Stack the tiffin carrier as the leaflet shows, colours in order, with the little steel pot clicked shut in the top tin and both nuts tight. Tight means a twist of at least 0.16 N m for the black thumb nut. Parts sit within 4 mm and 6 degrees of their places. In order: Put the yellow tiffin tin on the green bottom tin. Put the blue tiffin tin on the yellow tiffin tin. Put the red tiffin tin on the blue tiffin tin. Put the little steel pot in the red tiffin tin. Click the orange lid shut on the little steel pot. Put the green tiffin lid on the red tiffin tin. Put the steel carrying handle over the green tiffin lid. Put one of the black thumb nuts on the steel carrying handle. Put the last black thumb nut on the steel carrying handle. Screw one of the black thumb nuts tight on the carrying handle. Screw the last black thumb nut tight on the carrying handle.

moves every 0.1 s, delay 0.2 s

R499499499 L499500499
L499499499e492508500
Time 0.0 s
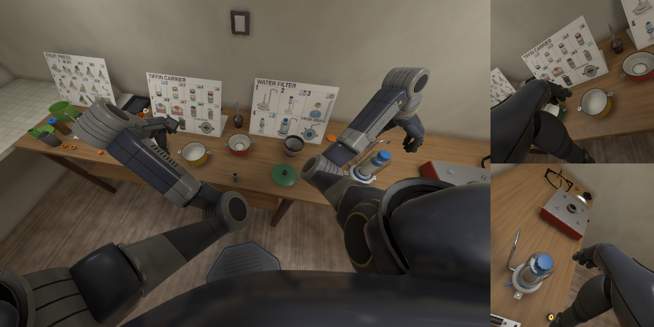C557 R626609344499600502596502473096t515488623i521606624m504606625r487607622l472604602e555605309 L437602335503600503509503400096t515512623i521394624m504394625r487393622l472396602e486598277

Le479519499
Le472524498
Le470523497
Le470520497
Le470517497
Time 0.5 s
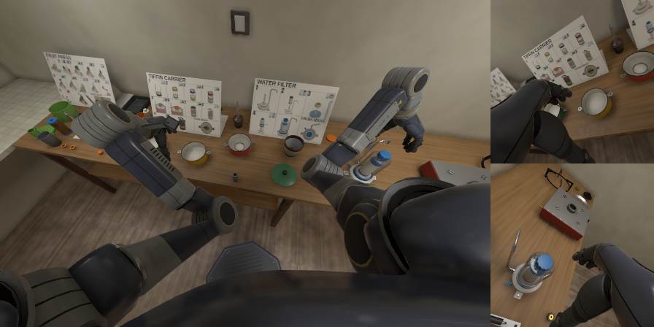C557 R626609344498600502596502473096t515488623i521606624m504606625r487607622l472604602e555605309 L437602335502600503510503400096t515512623i521394624m504394625r487393622l472396602e475608276

Le470515497
Le471513497
Le472511497
Le475508497
hold
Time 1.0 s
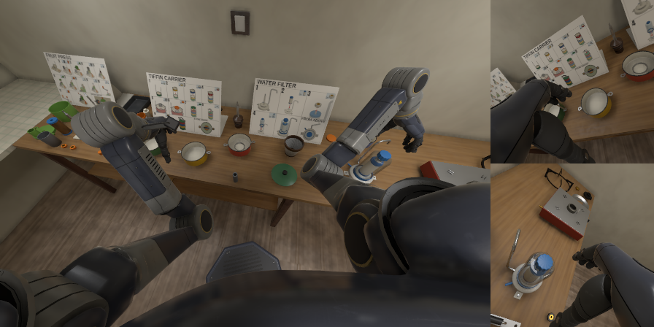C557 R626609344498600502596502473096t515488623i521606624m504606625r487607622l472604602e555605309 L438602335502600503510503400096t515512623i521394624m504394625r487393622l472396602e462614275

hold
hold
R496499499501497499500t500507501i500493501m500492500r500493500l500495503 L498501505502499500500t500493501i500507501m500507500r500508500l500505503
R492498500501494499500t500512501i500488501m500488500r500488500l500491505 L495502514503497501500t500489501i500512501m500512500r500512500l500509505
R487497502501490498500t500512501i500487501m500488500r500488500l501491504 L492504523505494502500t500488501i500513501m500512500r500512500l501509504
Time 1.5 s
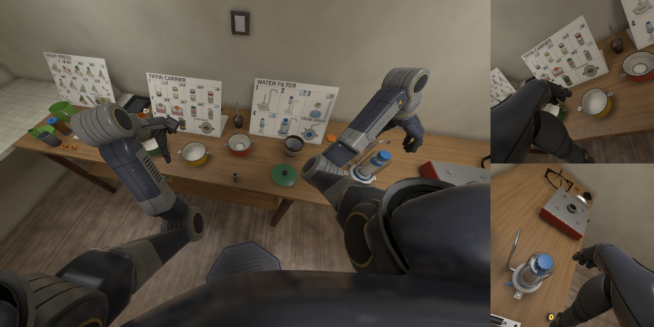C557 R626609344499600502596502473096t515488623i521605624m504606625r487606622l472604602e555606309 L437602335503600503510503401096t515512623i521395624m504394625r487393622l472396602e456617274

R483496504501486497500t500512500i500489500m500488500r500488500l501490504 L490505531507492502500t500488500i500511500m500512500r500512500l501510504
R481497504501484496500t500512500i500489500m500488500r500488500l500492503 L489506537508491503500t500488500i500511500m500512500r500512500l500508503
R480497505502483496500t500512500i500490500m500488500r500488500l500487502 L488506540510491504500t500488500i500510500m500512500r500512500l500513502
R479497504502483497500t500512500i500489500m500488500r500488500l500487501 L489506538510491503500t500488500i500511500m500512500r500512500l500513501
R479496504501483497500t500511500i500488500m500488500r500488500l500490499 L490506535508491503500t500489500i500512500m500512500r500512500l500510499
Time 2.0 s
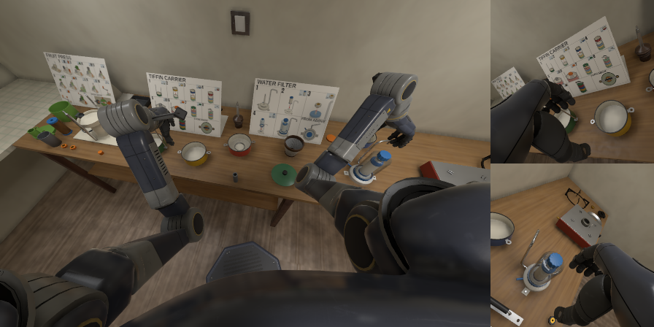C557 R618608347503600504600497497062t515508624i521585626m504585625r488586622l472589609e551610304 L433605353497599514522515404062t515492624i521415626m504414625r488414622l472411609e456617274

R479496504501483497500t500509500i500489500m500489500r500489500l500491499 L491504529507493503500t500491500i500511500m500511500r500511500l500509499
R479497505502482497500t500508500i500494500m500495500r500495500l500496500 L493503522506495502500t500492500i500506500m500505500r500505500l500504500
R480497505502482496500t500503500i500497500m500497500r500497500l500496500 L495502515505496501500t500497500i500503500m500503500r500503500l500504500
R480497504502483496500t500499500i500498500 L496501509503497501500t500501500i500502500m500501500
R480497504502483497500t500504499i500496499m500497499 L498500503t500495499i500504499m500503499
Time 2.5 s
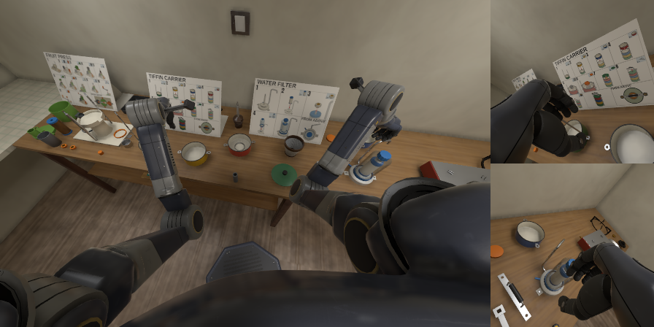C557 R605606351508599510593489534032t515524625i521570626m504570625r488570622l473573609e546617296 L428608370490596526534528410032t515477625i521430626m504430625r488430622l472427609e456616275

R479496504502483497500t500502500i500500499m500499500 Lt500498500i500500499m500501500
R479496504501483497500i500501500 Li500499500
R480497504501482497500
R480497505502482496500
R480497505502483496500
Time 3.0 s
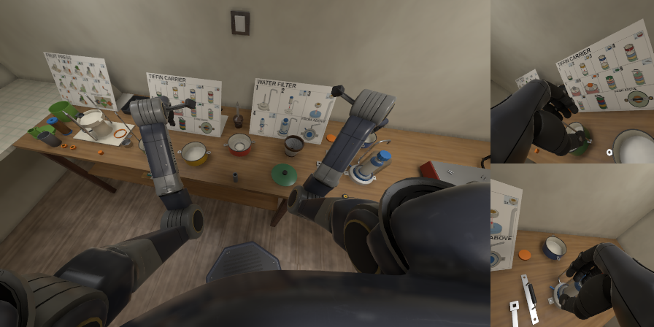C557 R595605354510598515578483560029t515525624i521569625m504569625r488569622l472571609e545620291 L428608372489596527535529411029t515475624i521431625m504431625r488431622l472429609e456615276

R480497504502483497500
R480497504502483497500
R480497504502483497500
R480497504502482497500
R481497504501482497500
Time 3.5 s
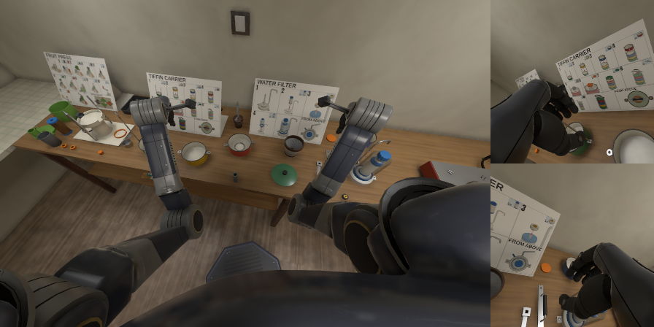C557 R584604357511597522553476582029t515525625i521569625m504569625r488569622l472571609e545623285 L428608372489596527535529411029t515475624i521431625m504431625r488431622l472429609e456615276

R481497504501483496500
R480497505502483496500
R480497505502482497500
R481496504502482497500
R481497504502483497500
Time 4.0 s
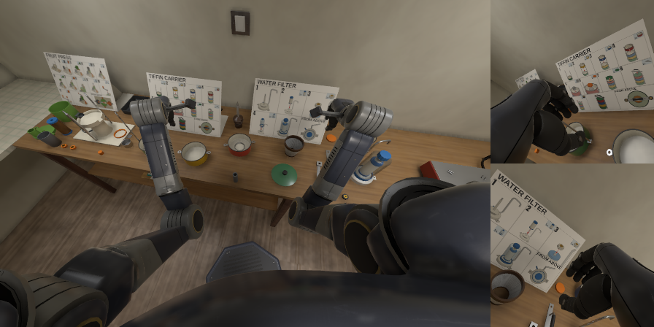C557 R573602361510596528520471593029t515525625i521569625m504569625r488569622l472571609e545624283 L428608372489596527535529411029t515475624i521431625m504431625r488431622l472429609e456615276

R481497504501484497500
R483497504501485497500
R486497503501487498500
R489498502501490499500
R492499501501493499500
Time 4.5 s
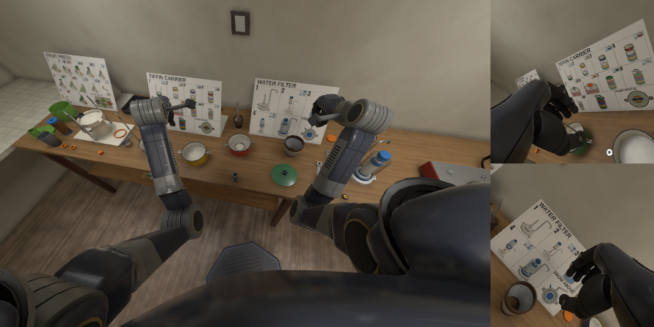C557 R563601364506594533488468594029t515525625i521569625m504569625r488569622l472571609e546623284 L428608372489596527535529411029t515475624i521431625m504431625r488431622l472429609e456615276

R495499500501496499500 L500499499
hold
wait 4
R499499498 L499499498
R499499497
hold
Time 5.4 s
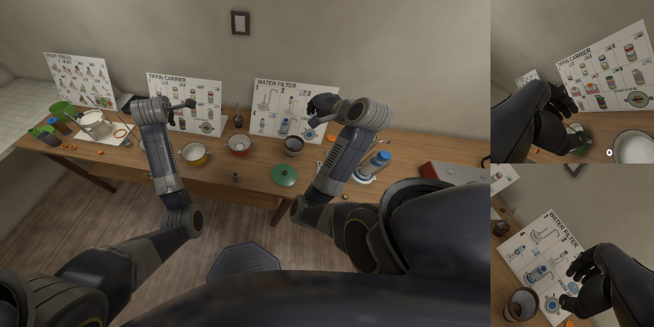C557 R560601365504594534479467592029t515525625i521569625m504569625r488569622l472571609e546623285 L428608372489596527535529411029t515475624i521431625m504431625r488431622l472429609e456615276

hold
R500499499
B500501499
B497506493
B493517482
B489530469
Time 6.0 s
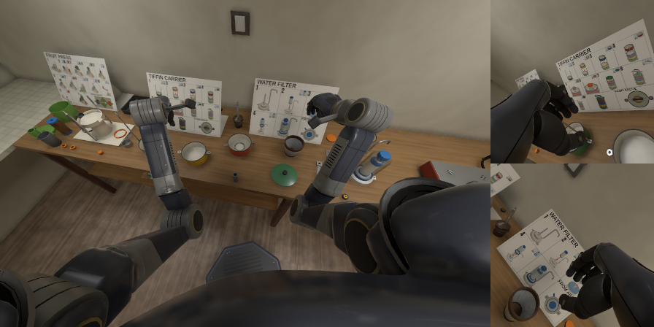C557 R560601364504594534479467592029t515525625i521569625m504569625r488569622l472571609e546623285 L427608372489596527535529411029t515475624i521431625m504431625r488431622l472429609e456615276

B485541458
B482549450
B481554445
B480557442
B480556441
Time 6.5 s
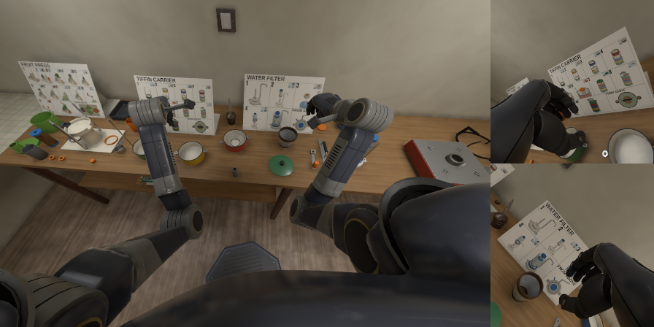C557 R559600364504594534479467592029t515525625i521569625m504569625r488569622l472571609e545623284 L427608371489596527535529411029t515475624i521431625m504431625r488431622l472429609e455616275

B482553444
B484548450
B486540459
B489529470
B493517482
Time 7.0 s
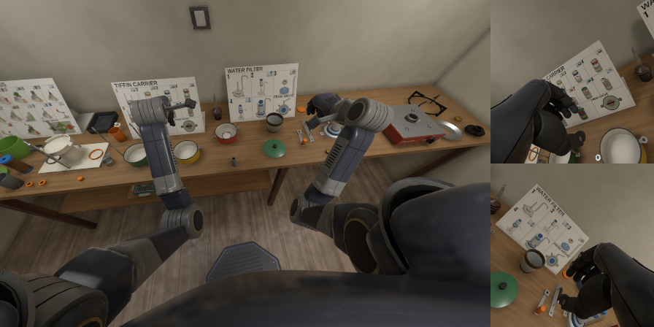C557 R560600365504594534479467592029t515525625i521569625m504569625r488569622l472571609e547623285 L428608372489596527535529411029t515475624i521431625m504431625r488431622l472429609e456615277

hold
hold
hold
hold
hold
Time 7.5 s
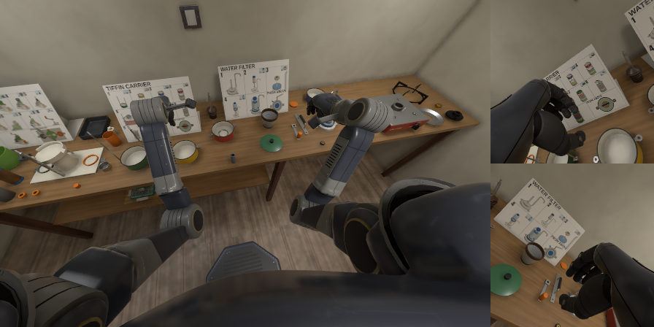C557 R560601365504594534479467592029t515525625i521569625m504569625r488569622l472571609e547623285 L428608372489596527535529411029t515475624i521431625m504431625r488431622l472429609e456615276

hold
hold
hold
hold
hold
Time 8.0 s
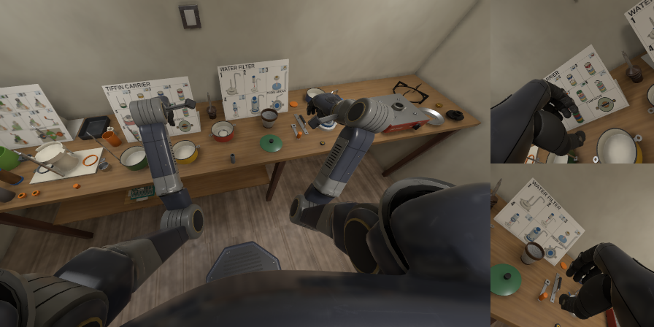C557 R560600364504594534479467592029t515525625i521569625m504569625r488569622l472571609e547623285 L428608372489596527535529411029t515475624i521431625m504431625r488431622l472429609e456615276

L500507498
L499516498
L499528498
L500537498
L501543499
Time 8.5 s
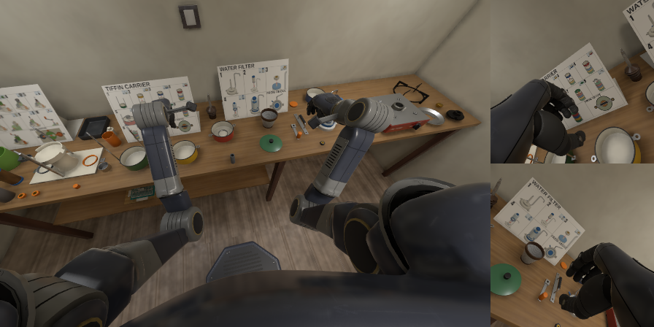C557 R560601364504594534479467592029t515525625i521569625m504569625r488569622l472571609e546623285 L428611372489596527535529411029t515475624i521431625m504431625r488431622l472429609e455617274

L501547499
L500549498
L500548498
L500545498
L500541499
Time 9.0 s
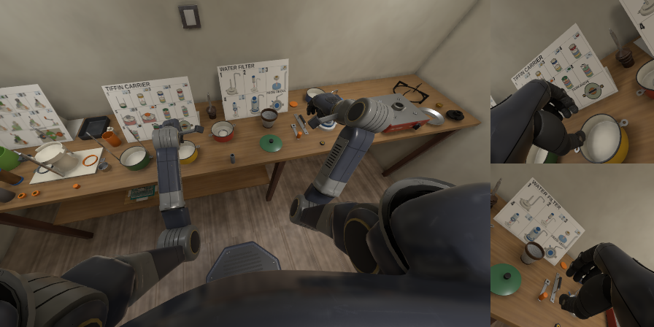C557 R560601364504594534479467592029t515525625i521569625m504569625r488569622l472571609e546623285 L428636371489596527535529411029t515475625i521431625m504431625r488431622l472429609e453623262

L500534499
L500526498
L500517499
L500511499
hold
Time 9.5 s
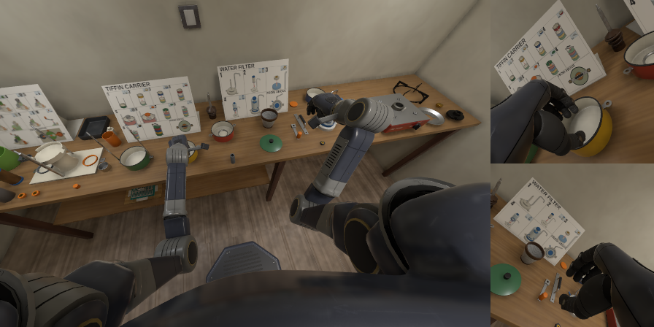C557 R560601365504594534479467592029t515525625i521569625m504569625r488569622l472571609e546623285 L428657371489596527535529411029t515475625i521431625m504431625r488431622l472429609e452626256

L500501499
hold
hold
L499506499
L499515499
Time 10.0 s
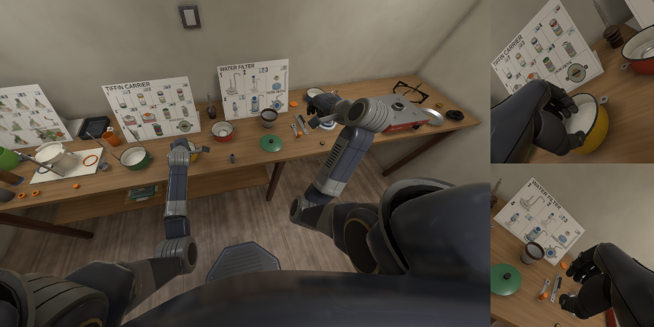C557 R560601365504594534479467592029t515525625i521569625m504569625r488569622l472571609e546623285 L428661371489596527535529411029t515475625i521431625m504431625r488431622l472429609e452626256

L499522498
L499525498
L499523499
L499518499
L499513499
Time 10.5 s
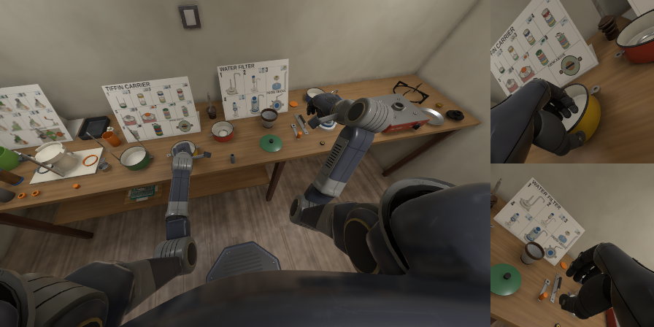C557 R560601365504594534479467592029t515525625i521569625m504569625r488569622l472571609e546623285 L428671371489596527535529411029t515475625i521431625m504431625r488431622l472429609e451626256

L500509499t500495500i500504500m500504500r500504500l500504500
L500504499i500505500m500505500r500505500l500505500
Lt500495500i500505500m500505500r500505500l500505500
Lt500495500i500505500m500505500r500505500l500505500
Lt500496500i500505500m500505500r500505500l500505500
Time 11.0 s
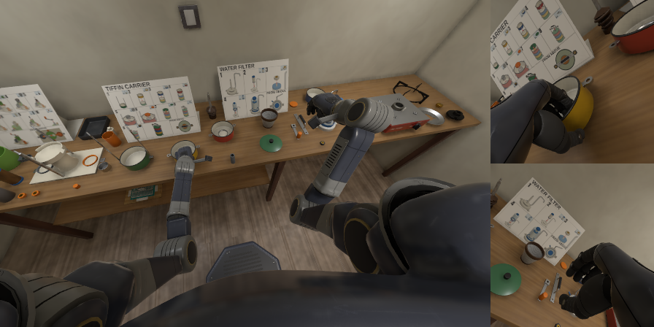C557 R560601365504594534479467592029t515525625i521569625m504569625r488569622l472571609e546623285 L428677371489596527535529411020t515471625i521436626m504436625r488435622l472433609e451626256

Lt500495500i500506500m500505500r500505500l500505500
Lt500495500i500506500m500505500r500505500l500505500
Lt500495500i500506500m500505500r500505500l500505500
Lt500501500i500506500m500506500r500505500l500505500
Li500501499m500506499r500505500l501505500
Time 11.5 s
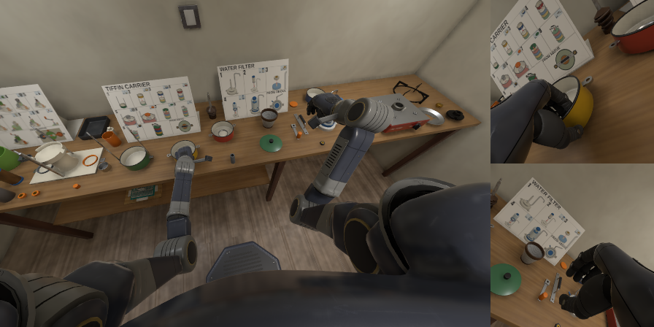C557 R560601365504594534479467592029t515525625i521569625m504569625r488569622l472571609e546623285 L428677371489596527535529411007t515465625i521443626m504443626r488442622l472441609e451626256

Lt500490497i500506498m500501499r500506500l501506500
L500500499500500501500t502474490i499511495m500503497
Lt504465483i499517492m500505496l500502499
Lt503469485l501503499
Lt501475489i497516493m500502499
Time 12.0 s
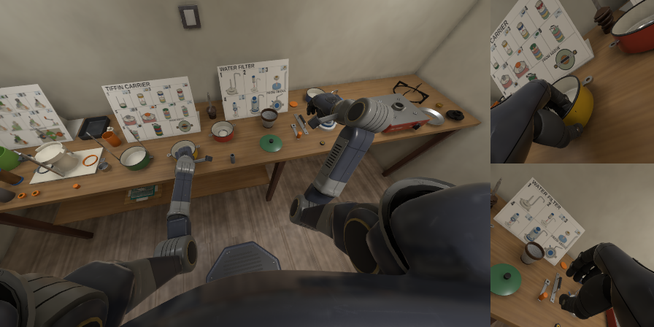C557 R560601365504594534479467592029t515525625i521569625m504569625r488569622l472571609e546623285 L428677371489596527535529411000t516462624i521445626m504449623r487450622l472447610e452626256

Lt498475489m501501500r501504498l498503499
hold
L499494499i498517493
L499486499
L499478499501500500500
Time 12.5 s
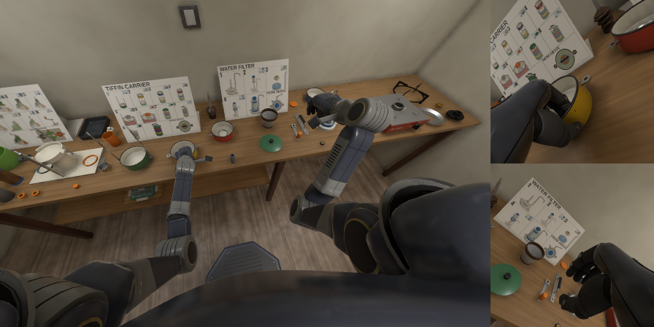C557 R560601364504594534479467592029t515525625i521569625m504569625r488569622l472571609e546623285 L428677371489596527535529411000t517461624i520444626m505450623r488452621l472448609e452626256

L498471498t500478490m500503498r500501499l501501500
L496464498500501500500t500474488i503519492m500504498r500502499
L493459498t501471485i502521490m500505497l501502500
L489455497500501500500t501468483i503523489m500506496
L487453496500502500500
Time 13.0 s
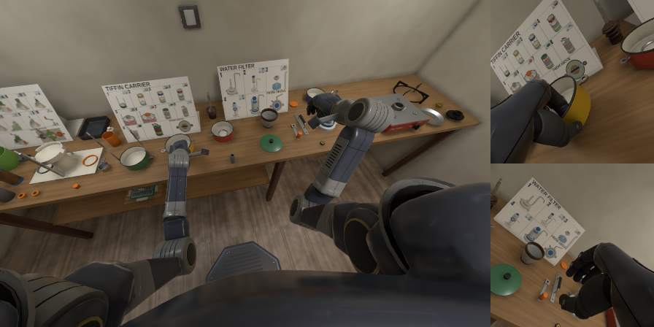C557 R560600364504594534479467592029t515525625i521569625m504569625r488569622l472571609e546623285 L426662371489596527534529411000t517459623i516445625m505450623r488452621l473448609e451626255

L486452496500502500500t498468483i498522489m500505497l499502499
L486452497500502500500l498502499e501493518
L486452497499502500500
L487451496t497468483i498521490r501503499
L484452496500501500500
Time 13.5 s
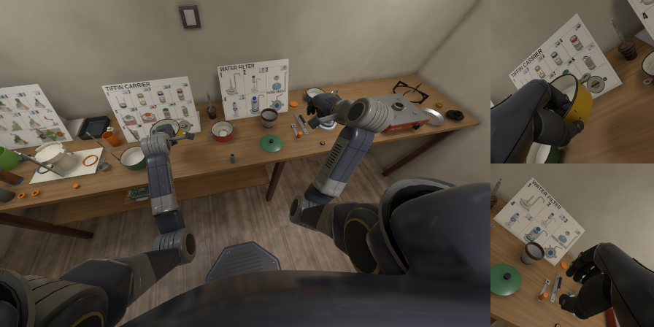C557 R560601364504594534479467592029t515525625i521569625m504569625r488569622l472571609e546623285 L419636369491596527532529410000t519460624i522445626m504451622r488452621l474449609e450624261

L480455495500502500500t496469483
L473461494499502500500i499522489
L464469492499502500500
L457479491500502500500
L453489491500502501500t495469483
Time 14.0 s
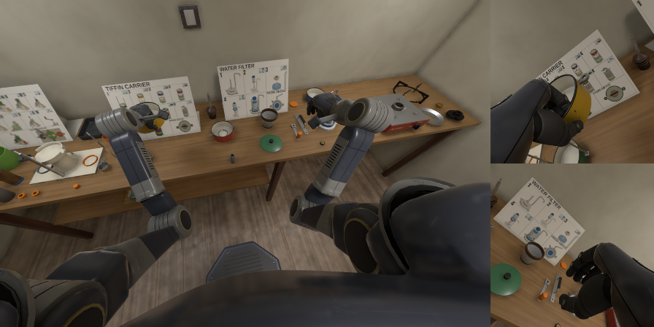C557 R560601364504594534479467592029t515525625i521569625m504569625r488569622l472571609e546623285 L407612367492596526529527408000t519459623i521445626m504451622r488453621l473449609e447617274

L451496490500502501500
L451500490
L454501490500501500500t494469484
L457502491500502500500
L463502492e482489507
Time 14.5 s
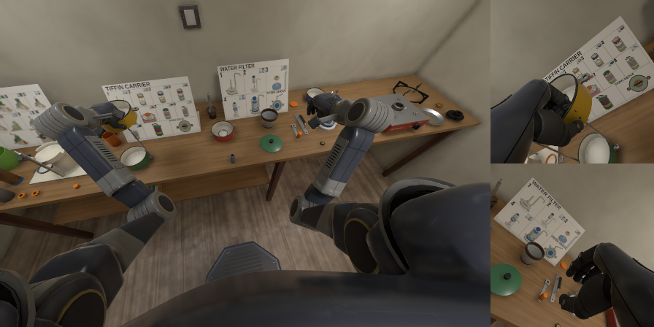C557 R560601364504594534479467592029t515525625i521569625m504569625r488569622l472571609e547623284 L381609363492596525525526407000t519460624i522445626m504451622r488452621l474449609e435611281

L470501493500501501500t493469483
L479501494
L486501496
L493499498
L498498498
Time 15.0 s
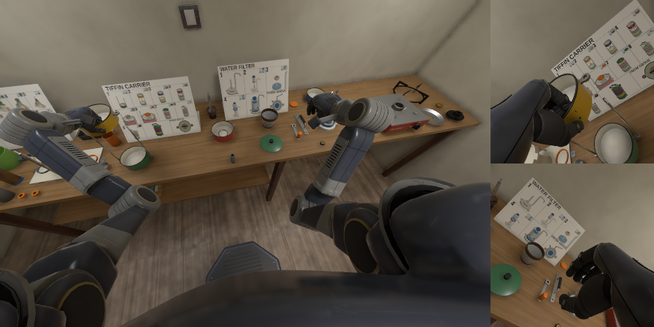C557 R560600364504594534479467592029t515525625i521569625m504569625r488569622l472571609e547623284 L364610359493597524523525406000t519460624i522445626m504451622r488452621l473449609e425606284

Lt492469484i498521490r500503498
L501499499
hold
L501500499500502500500t492470483i499523489
L501502499499504501500
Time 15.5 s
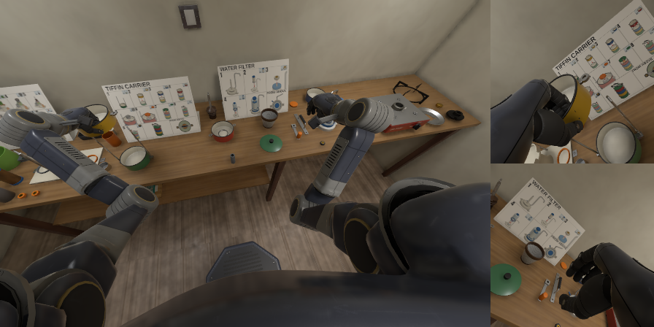C557 R560600364504594534479467592029t515525625i521569625m504569625r488569622l472571609e547623285 L362610359493597525523526406000t518460624i520445626m504450622r488453621l473449609e424606284

L501507499498506502500
L501513499498507502500
L501518499499505501500t491469484i498522490
L501522498500502500500
L501521498
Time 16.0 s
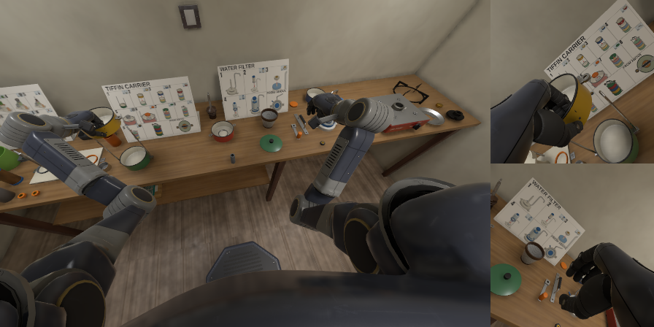C557 R560600364504594534479467592029t515525625i521569625m504569625r488569622l472571609e547623285 L362615359493597522513523404000t518460624i521445626m504451622r488452621l473449609e423606284

L500515499
L501508499
hold
L501499499
hold
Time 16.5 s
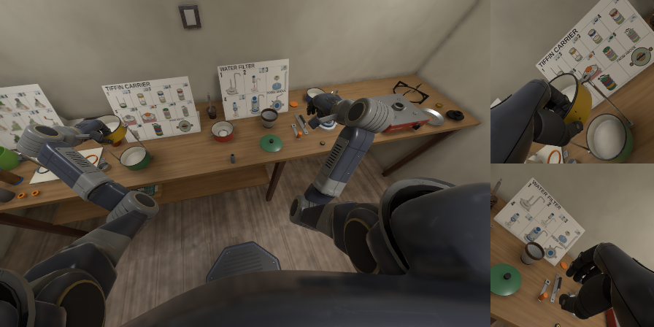C557 R560600364504594534479467592029t515525625i521569625m504569625r488569622l472571609e547623285 L363624359493597522513523403000t518460624i521445626m504451622r488452621l473449609e424609281

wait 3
L501498499
hold
hold
L501498499
hold
L501499499
L501501499500500500500
L501503499499499499500
L500504499
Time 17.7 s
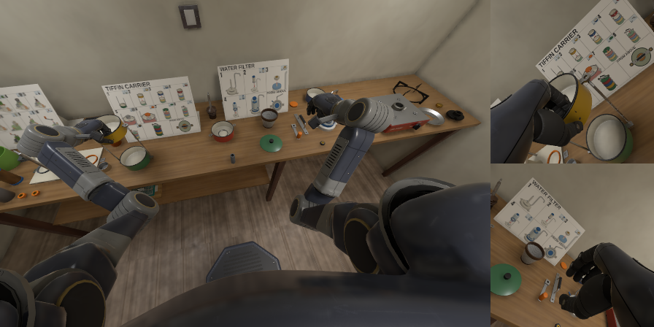C557 R560600364504594534479467592029t515525625i521569625m504569625r488569622l472571609e547623285 L363625359494597522513523403000t518460624i521445626m504451622r488452621l473449609e424609281

L500504499
L501505499
L501506499
hold
hold
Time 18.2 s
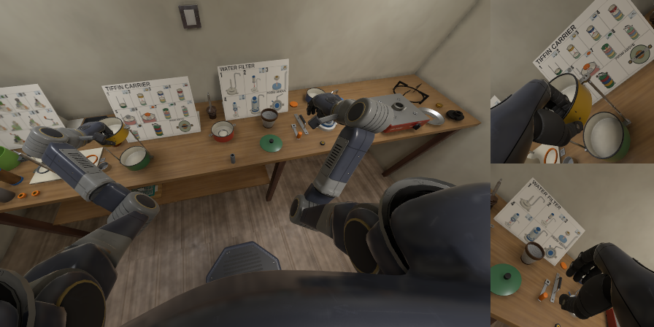C557 R560600364504594534479467592029t515525625i521569625m504569625r488569622l472571609e547623285 L363628359494598521514521403000t518460624i521445626m504451622r488452621l473449609e424609280

hold
L501507499
L500518499
L500529498
L500535498
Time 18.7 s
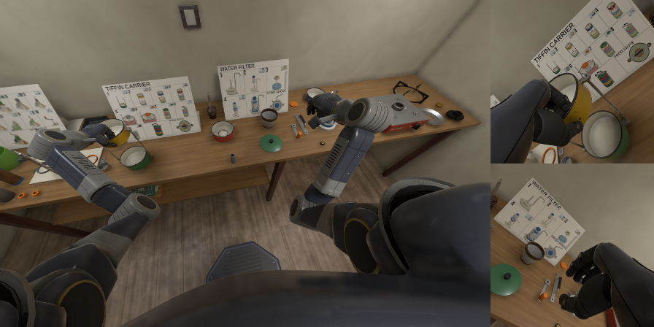C557 R560600364504594534479467592029t515525625i521569625m504569625r488569622l472571609e547623285 L363631360494598521514522403000t518460624i521445626m504451622r488452621l473449609e424610280

L500538499
L500538499
L501536499
L501534498t491469483i498522489r501504498l498503499
L500527499
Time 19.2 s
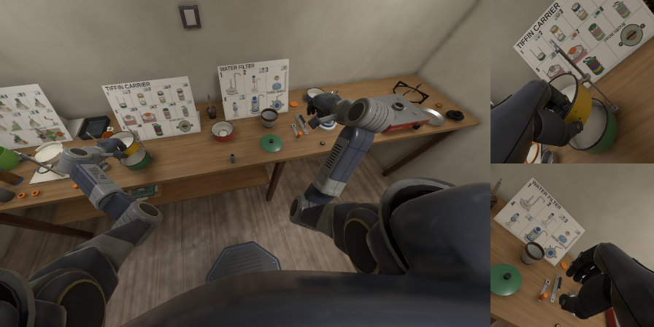C557 R560600364504594534479467592029t515525625i521569625m504569625r488569622l472571609e547623285 L363652359494598521514521403000t518460624i521445626m504451622r488452621l473449609e426614275

L500519499
L501512499m501504498l498501500
L501509499500500500500t497476489i499517492m501503498r501502499l499501500
L500504499t497491497i500506498m500501500r500501500l499500500
Lt499501500i499499500m500499500r500499500l499500500
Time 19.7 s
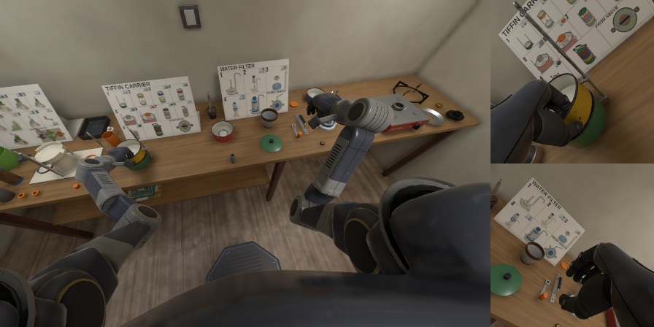C557 R560600364504594534479467592029t515525625i521569625m504569625r488569622l472571609e547623285 L363664359494598521514521403000t518460624i521446626m504451623r488453621l472449609e425615274

Lt498502500i498498500m499497500r500498500l498498500
Lt498503500i499497500m499496500r500496500l498496500
Lt498503500i499496500m499496500r500495500l500497500
Lt497512499i500487499m500487501r500486501l499483500
Li500489499m500487502r500488500l499486500
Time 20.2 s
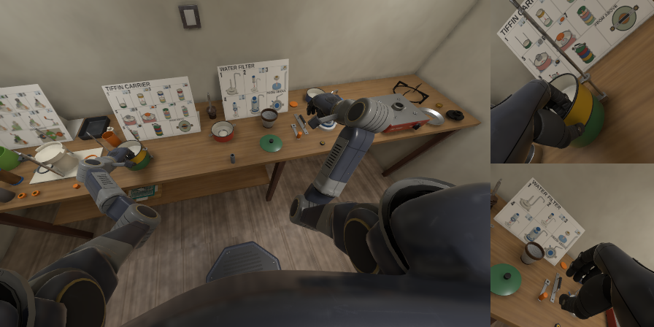C557 R560600364504594534479467592029t515525625i521569625m504569625r488569622l472571609e547623285 L362665359494598521514521403004t519464624i521443626m504447623r488449621l473446609e425614274

Lt498507500i500493500m500490502l499489500
Li500499500m500495501r500493500l500496500
L501498499
L501491499m501499501l501499500
L501482498
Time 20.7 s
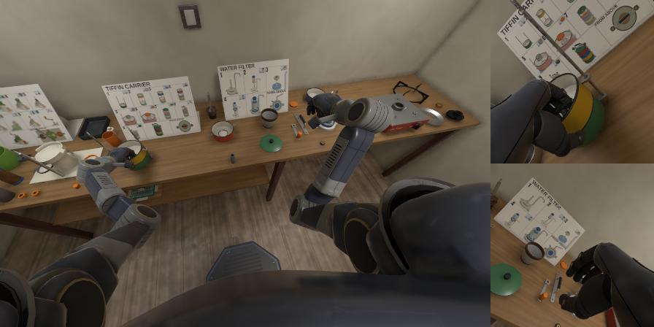C557 R560600364504594534479467592029t515525625i521569625m504569625r488569622l472571609e547623285 L362665359494598521514521403027t515475624i521432625m503433625r488433622l472430609e425615274

L502471497e504498504
L504462496e506499505
L509458491501500500500e509503500
L514458484502499501500
L518459479502499502500
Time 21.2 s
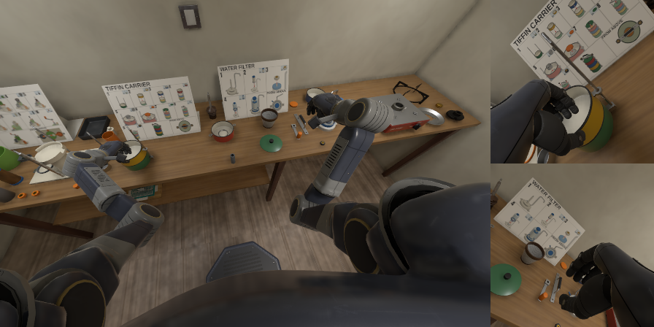C557 R560600364504594534479467592029t515525625i521569625m504569625r488569622l472571609e547623285 L364650358494598521514522403027t515475624i521432625m504432626r488432622l473429609e427614275

L522460476502499502500
L523460475502498502500
L523460474502498502500
L523460474502499502500
L523461475502499502500
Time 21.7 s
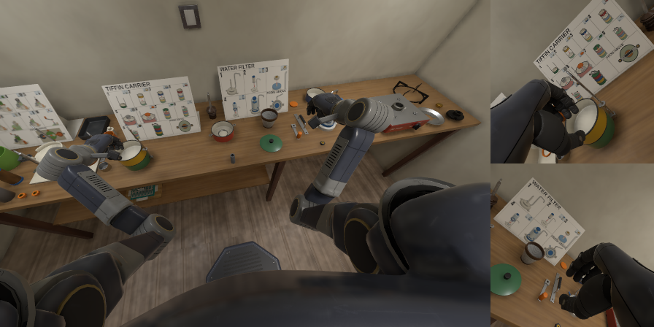C557 R560600364504594534479467592029t515525625i521569625m504569625r488569622l472571609e546623285 L374628346489596525516527405027t515475624i521432625m504432626r488432622l473429609e435620268

L521463476502499501500
L520465477502499501500
L517470481501499501500
L513477485501499501500
L508484490
